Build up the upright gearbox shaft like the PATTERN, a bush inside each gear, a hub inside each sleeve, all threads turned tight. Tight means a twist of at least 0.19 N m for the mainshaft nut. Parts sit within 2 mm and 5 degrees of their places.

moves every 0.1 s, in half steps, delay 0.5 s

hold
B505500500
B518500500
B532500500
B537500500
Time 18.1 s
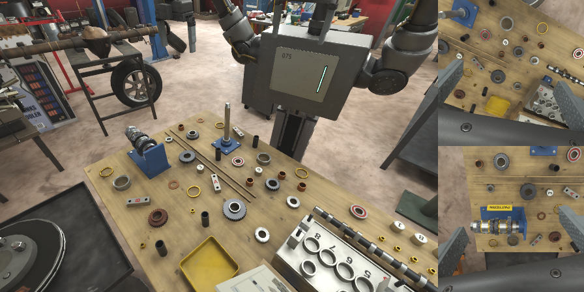C542 R467551425500600500584500445110e477488488 L551537394500600500584500446110e622475392

B530500500
B516500500
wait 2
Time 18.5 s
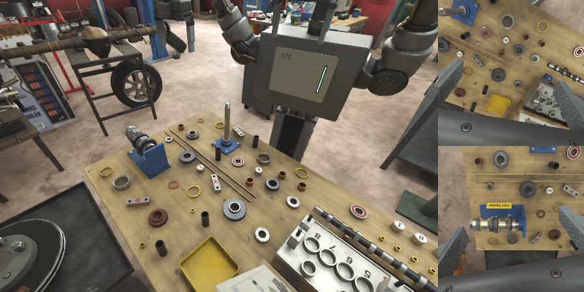C542 R466551424500600499584500446110e476488485 L550536393500600499584500446110e620475389

hold
hold
hold
hold
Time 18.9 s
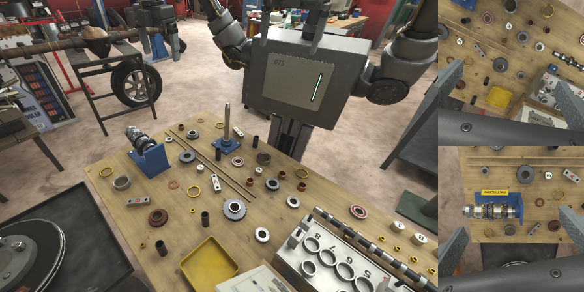C542 R456552409501600501584500446110e469488475 L541538378501600501584500446110e613475379

hold
hold
hold
hold
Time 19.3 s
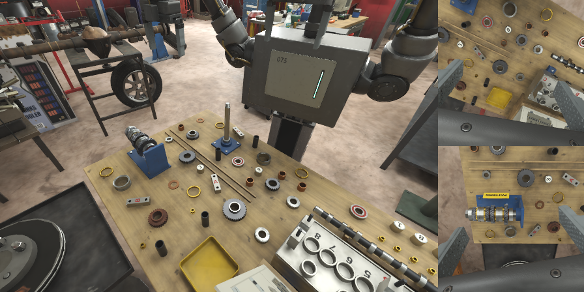C542 R459551413500600499584500445110e469488476 L543537382500600500584500445110e613475379

hold
R494500497500498500500
R492496506497496500500
R488492516493494502500
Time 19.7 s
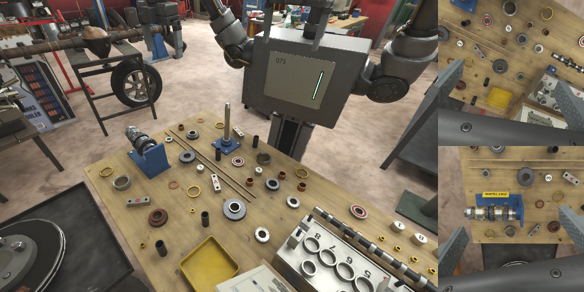C542 R459551413500600500584500445110e469488475 L543537382500600500584500446110e613475379

R483492522490492502500
R477492525489488501500e498510547
R470492527486484501500e498512555
R466490531483480504500e496518564
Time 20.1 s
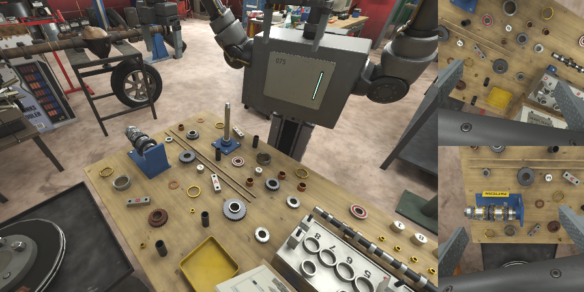C542 R458551412500600500584500446110e469488475 L542537381500600500584500446110e613475379

R466492537482478505500e493526570
R465494541479476505500e492532577
R462498541478472507500e491540581
R459504542475468510500e488550584
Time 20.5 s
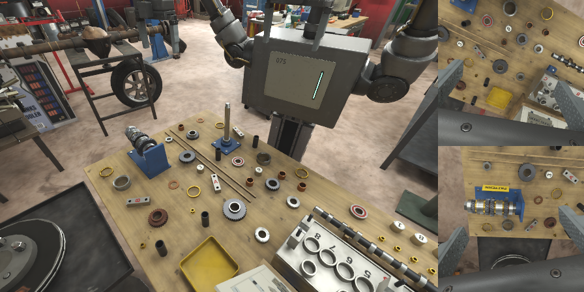C542 R454550417500600492588497453110e468489483 L543537381500600500584500446110e613475379

R462510539474464511500e485562581
R463514534471460514500e482570579
R464520527470458516500e481580575
R470524516468454520500e476588565
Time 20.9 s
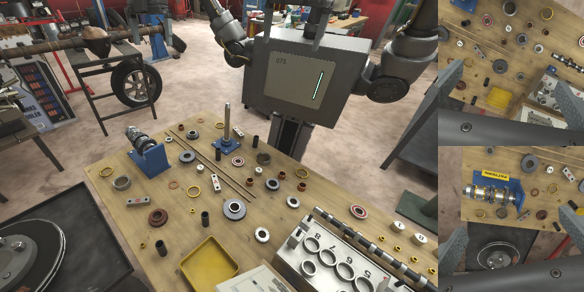C542 R446548425499597477595494469110e467495497 L543537381500600500584500446110e613475379

R473528505467452524500e471596555
R480528492466450526500e467600543
R486530477465446530500e463602526
R493528461465444536500e459604512
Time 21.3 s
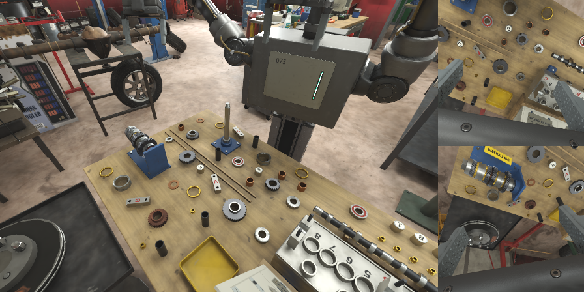C542 R438550433500591458600499497110e464507515 L543537381500600500584500446110e613475379

R502522448464446540500e456600492
R511514434461444543500e454596477
R520504421461442546500e450586463
R531496412461442551500e448574444
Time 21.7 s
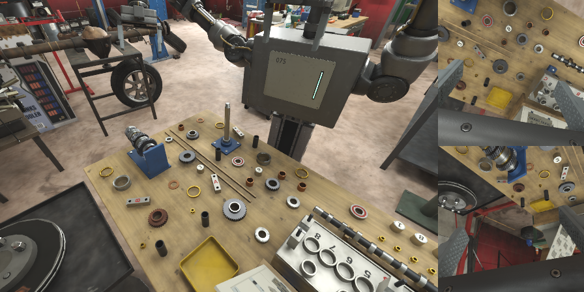C542 R433556433505578437593519531110e458527527 L543537381500600500584500446110e613475379

R545488406461444554500e449564434
R559480402462442557500e454552426
R572476403462440560500e454534414
R585474407462438563500e456516409
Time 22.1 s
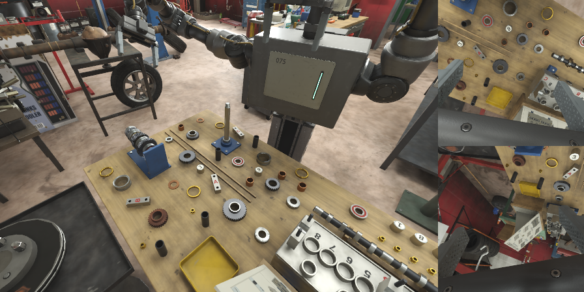C542 R433560423512563423569551552110e448549526 L543537381500600500584500446110e613475379

R601478413462436565500e464504403
R607482424463438567500e470490405
R610488435465438568500e476480405
R609492448468440565500e484470407
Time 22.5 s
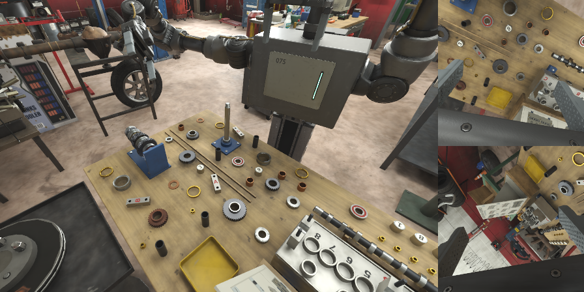C542 R444558401528546416511586550110e437563512 L543537381500600500584500446110e613475379

R604498460470442562500e492460414
R598500470473444559500e498452419
R590504479474448555500e504452428
R583506483475452551500e507452436
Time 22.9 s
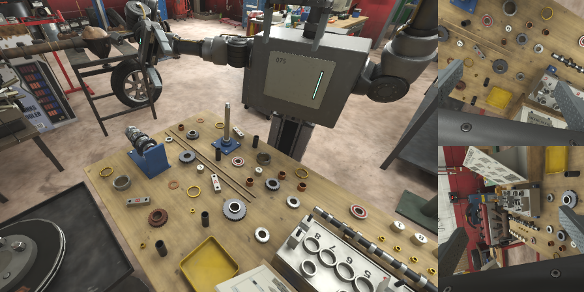C542 R465554384545541421451586517110e430564491 L543537381500600500584500446110e613475379

R570508488478456545500e510452447
R562510494481460542500e513452453
R552510496483466536500e515458457
R542510498487470532500e513462465
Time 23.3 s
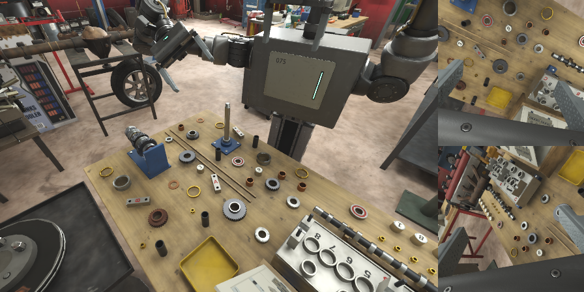C542 R484553376555548432422559479110e427556473 L543537381500600500584500446110e613475379

R534510498490474526500e513466474
R527508500491480522500e510474480
R518504501492486515500e508484485
R510502501496492507500e505490491
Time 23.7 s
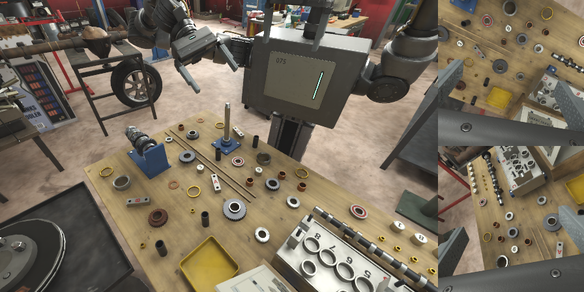C542 R501556373557559443421521443110e429546461 L543537381500600500584500446110e613475379

R504500501499496504500e503492497
hold
hold
R506526505501496499500
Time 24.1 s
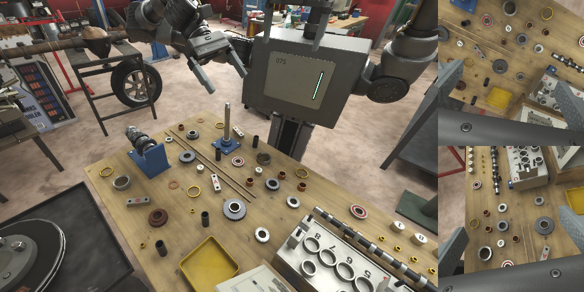C542 R508557373555565448430502429110e432539454 L543537381500600500584500446110e613475379

R511552515501490499500
R514578523501472499500
R515594528500456500500
R520602529499446499500
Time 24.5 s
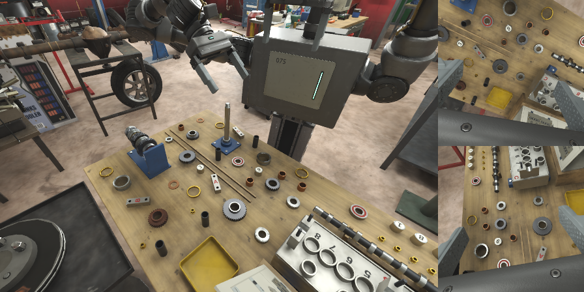C542 R509558373555566448432500427110e433537453 L543537381500600500584500446110e613475379

R521602530499442499500
R521602530500442500500e501544466
R521600530500444500460
R520600532500444500460
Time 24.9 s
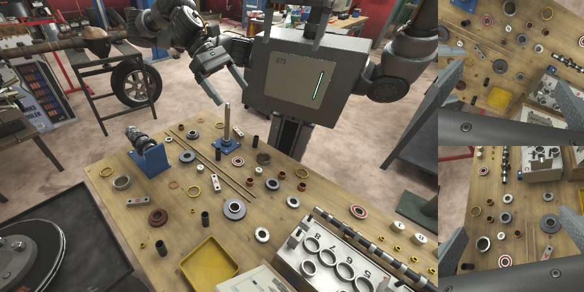C542 R511570377562566457443501418110e431543453 L543537381500600500584500446110e613475379

R518600530500442500460
R517602529500442500471
R518602530500442500500
R517602532501444501500
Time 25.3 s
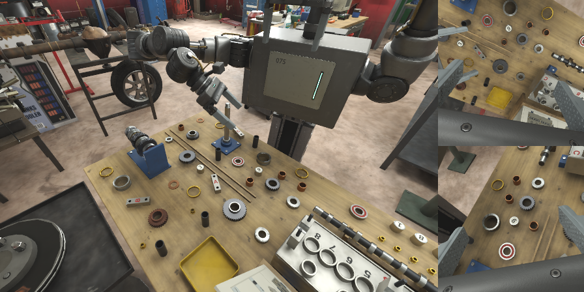C542 R515592383574565485481500402110e429556448 L543537381500600500584500446110e613475379

R517598529499446501500
R515594525499454501500
R511586521499464501500
R503568511499480501500
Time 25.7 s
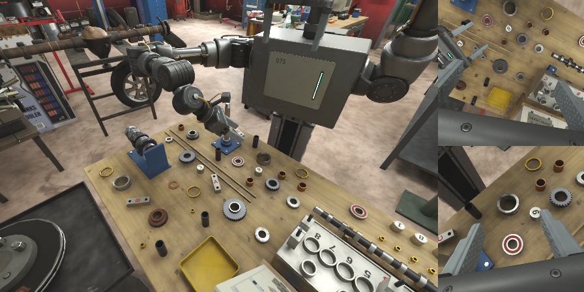C542 R519613389574565517522500403067e433564435 L543537381500600500584500446110e613475379

R500550503
R501526501
Re501498499
R500500500
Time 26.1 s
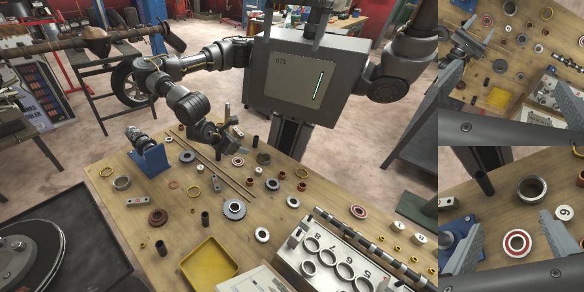C542 R522631395565565540553500415067e441570418 L543537381500600500584500446110e613475379

hold
hold
hold
R496522499
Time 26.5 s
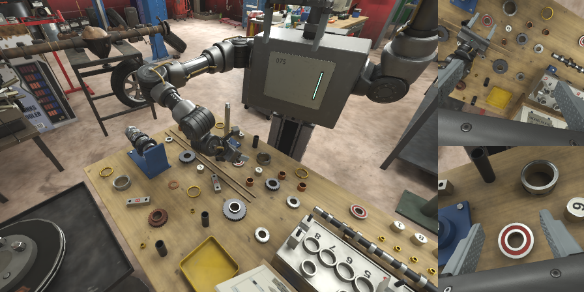C542 R523643396561565546560499420067e445575413 L543537381500600500584500446110e613475379

R493544499
R496550499
R499542499
R500524500
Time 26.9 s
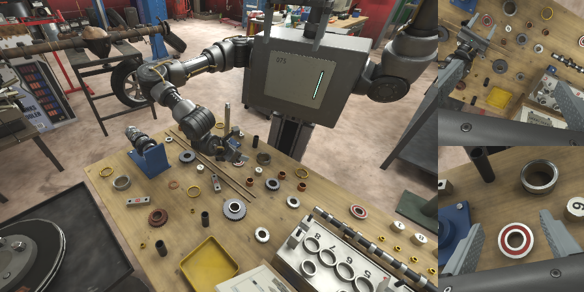C542 R523643396561565545560500420067e445574413 L543537381500600500584500446110e613475378

R501508501
hold
R500500500500500500473
hold
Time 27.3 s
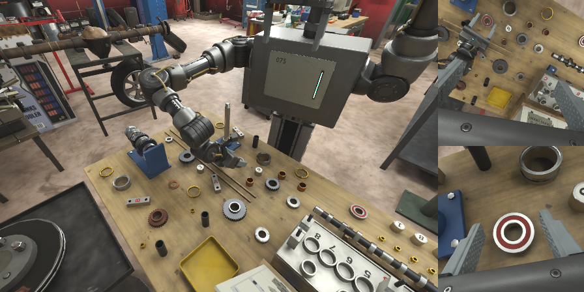C542 R522651396561565546560500420067e446578412 L543537381500600500584500446110e613475378

hold
hold
hold
hold
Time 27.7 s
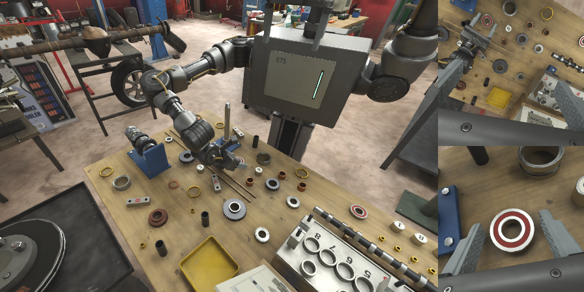C542 R522653396561565545560500420067e447580412 L543537381500600500584500446110e613475378

hold
hold
R500476500
R499450501
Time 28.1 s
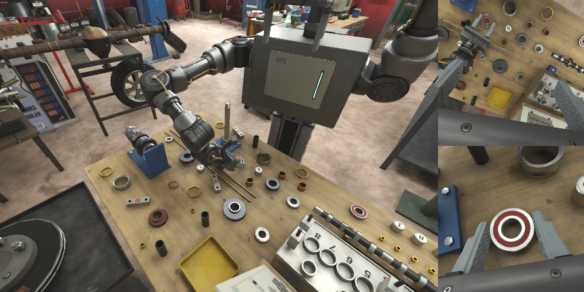C542 R522653396561565545560500420051e447580412 L543537381500600500584500446110e613475378

R496420504
R492398512
R485384519
R479382526
R470384535
R462394544
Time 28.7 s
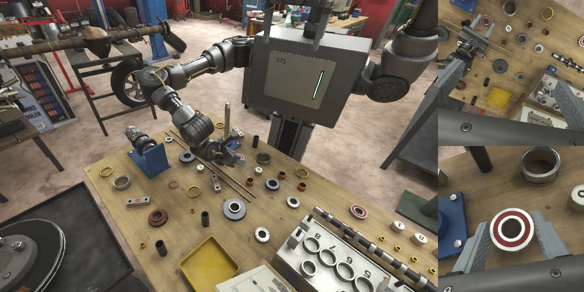C542 R522646396561565545560500420051e446577413 L543537381500600500584500446110e613475378

R450410558
R444426568e472436591
R450432560e483428584
R464436546
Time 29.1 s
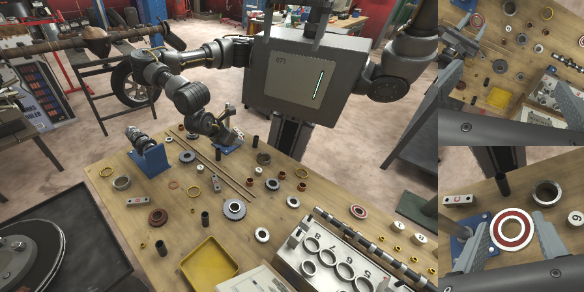C542 R519625399560566545560499420051e440564419 L543537381500600500584500446110e613475378

R476448529
R484462518e500468530
R492478509e502476515
R497492503
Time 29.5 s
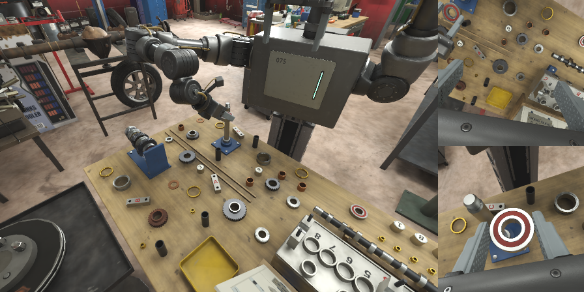C542 R509606411561566545560499420051e434551436 L543537381500600500584500446110e613475378

hold
hold
hold
R510500507
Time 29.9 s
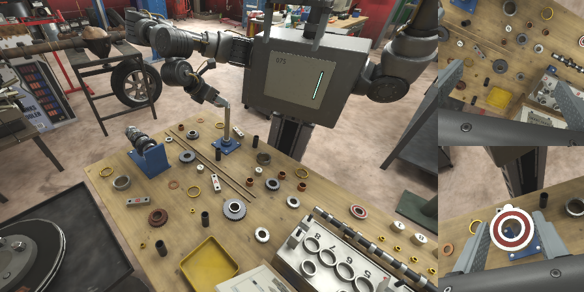C542 R503594418561566545560499420051e433542447 L543537381500600500584500446110e613475379

R519502515
R526504521
R532504524
R529504521
R521502516
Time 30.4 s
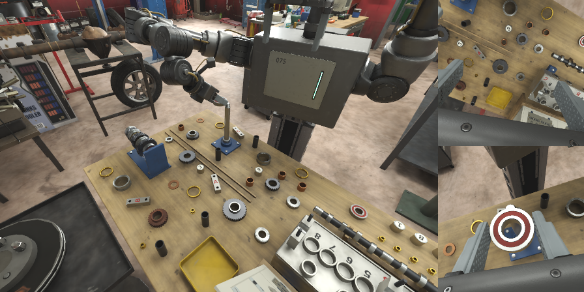C542 R503594418561565546560500420051e433540447 L543537381500600500584500446110e613475379

R510502509
hold
hold
hold
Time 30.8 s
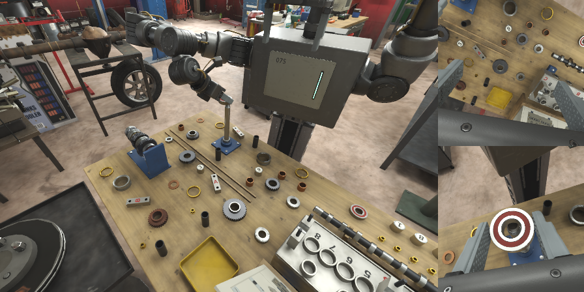C542 R509595423560566546561500420051e432543449 L543537381500600500584500446110e613475379

R500512500
R500524500
R500528500
R500528500
R500530500
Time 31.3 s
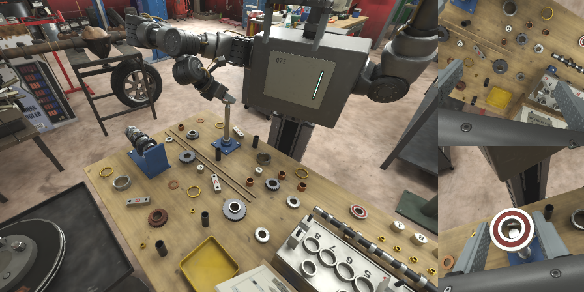C542 R511596425561565545560499420051e431544450 L543537381500600500584500446110e613475379

R501540501
R501564499e499530483
R500590500e499546477
R500604500e502558474
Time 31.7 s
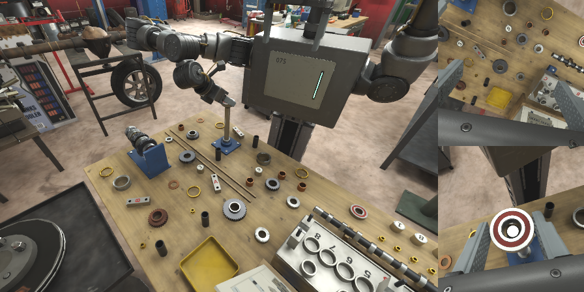C542 R510600425561565546560500420051e431547449 L543537381500600500584500446110e613475379

R500608500e502562474
R501610501
R500600500
R500574500
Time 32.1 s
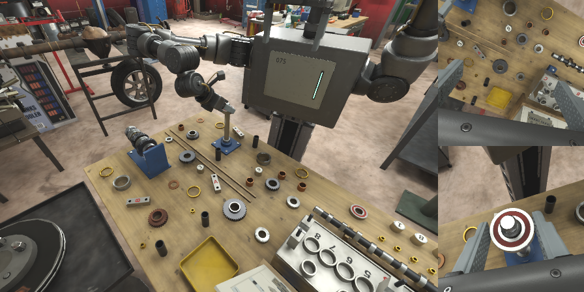C542 R511609425561565546560500420051e431552446 L543537381500600500584500446110e613475379

R500544500
R500520500
hold
hold
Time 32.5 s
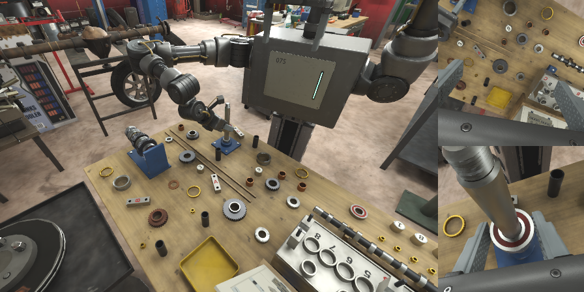C542 R511629425561565546560500420051e431565441 L543537381500600500584500446110e613475379

hold
R500500500500500500500
hold
hold
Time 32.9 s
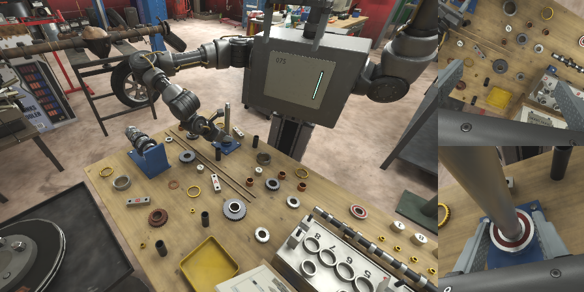C542 R511643425561565546560500420051e432572438 L543537381500600500584500446110e613475379

hold
R500500500500500500513 L484520496500498500500
L463542493501494499500
R497498497 L440568489510480495500
R491496495500502500500 L426584486517464494500
R481492488499504501500 L417594487521452492500
R471480484500510503500 L416596488524446492500
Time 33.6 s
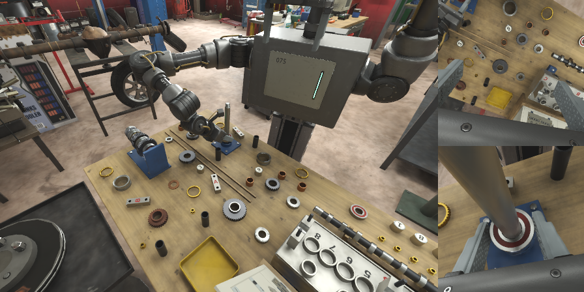C542 R511643425561565546560500420051e432572438 L542537381500600500584500446110e613475379

R459452495499524504500 L418596493527444495500
R450426511497536506500 L418596492528442499500
R449408532496536504500 L415596493528442502500
R457404544499530501480 L413594491526444504500
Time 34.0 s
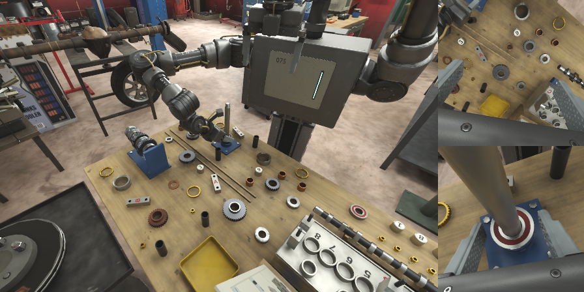C542 R509643424561565545560500420064e432572439 L530552379503600508593500462110e600481369

R461404554501522499500 L416596488526444507500
R466410558504516496500 L416594486526442510500
R473424559503508494500 L416592483525444512500
R480442558503502494500 L418588483522446515460
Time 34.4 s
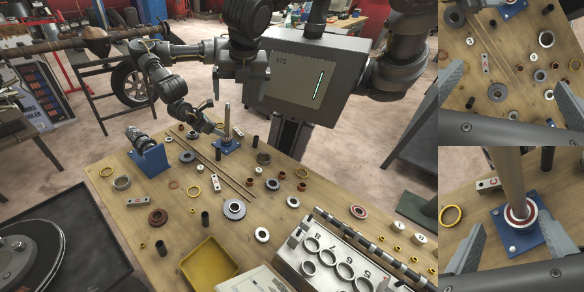C542 R501634423565568535547500412064e428565453 L514570377501597526600500497110e581499352

R487458550 L420588484521446516460
R493472534503498497500 L421586482519446518460
R498486517 L421586482518448519460
L423586481514448521469
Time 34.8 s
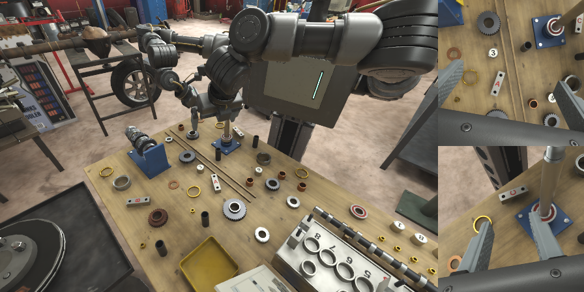C542 R492612435571567521529500404044e428558481 L494593375481589542591499541110e572523337

L423590481512448522500
L426586484511452521500
L436584485506464517500
L450578490503478511500
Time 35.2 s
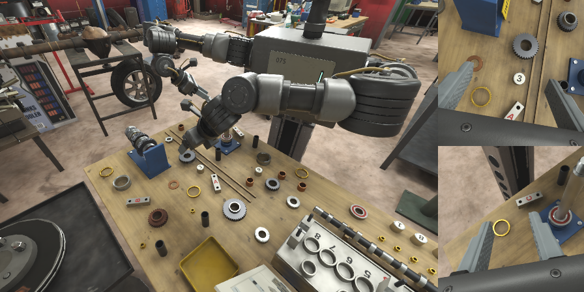C542 R489604444572566521528500404044e431557493 L477611372456579543569499572080e569546328

R500498500 L471564493
L490550493
L500526494
L501508499
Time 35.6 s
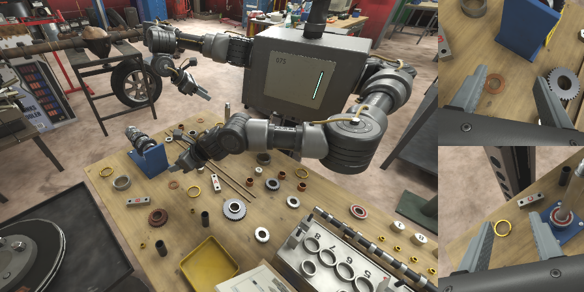C542 R489604444572565522529500404044e431557493 L461630369434568531541499591057e567569328

R501500501
hold
hold
L501524499
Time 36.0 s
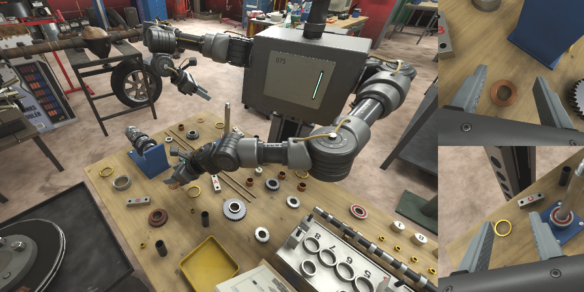C542 R489604445573565522529500404044e431557493 L456642368430566527535499594057e564581332

L501546499
L500554500
L500544500
L500526500
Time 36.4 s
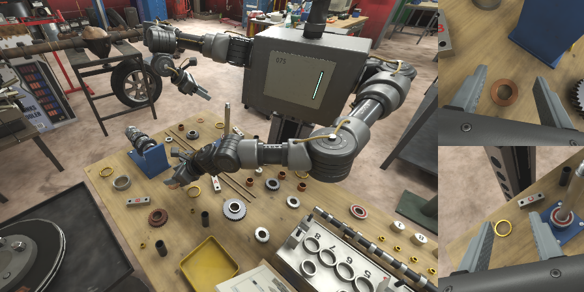C542 R489604445572565522529500404044e431557493 L456643367429566527535500594057e564582332

hold
L500502500500500500473
L499502501
hold
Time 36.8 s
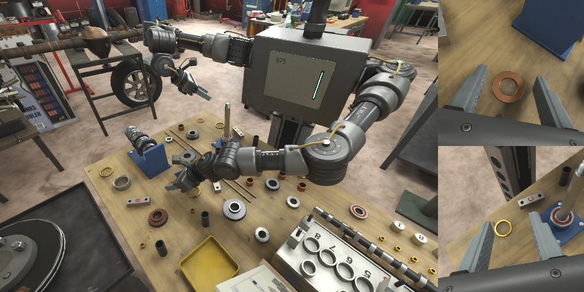C542 R489604445572565522529500404044e431557493 L456652367429566527535500594057e563587334

hold
hold
hold
hold
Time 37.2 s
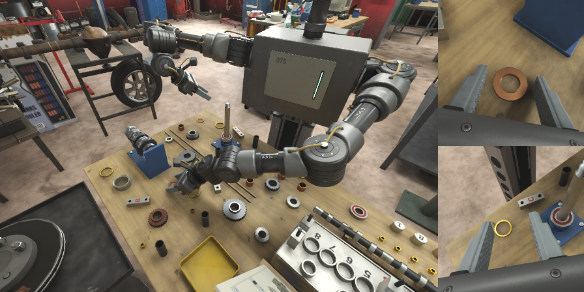C542 R489604445572565522529500404044e431557493 L456654367429565526535500594057e563589335

hold
L500478500
L500448500500502500500
L501412501500506500500
L506392508500510500500
L524388524500514500500
L542394546500516500500
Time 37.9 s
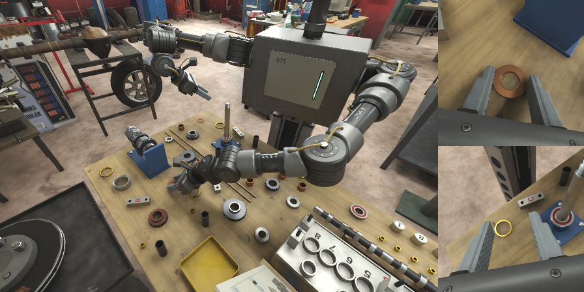C542 R489604445572565522529500404044e431557493 L456654367429565526535500594040e563589335

L555406561500516500500
L564416569500514500500
L573428577501516499500
L576440583501516499500
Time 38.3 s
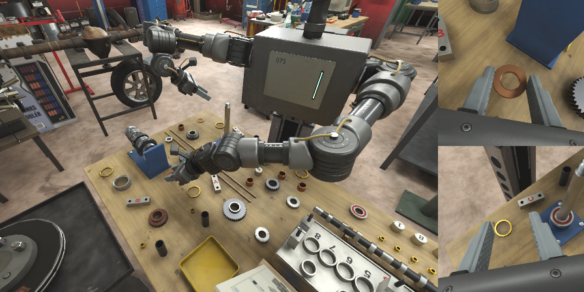C542 R489604445573565522529500404044e431557493 L456638368430566529538500592040e564578331

L579450586501516499500
L582456588500516500500
L583460590500516500500
L584458592500516500500
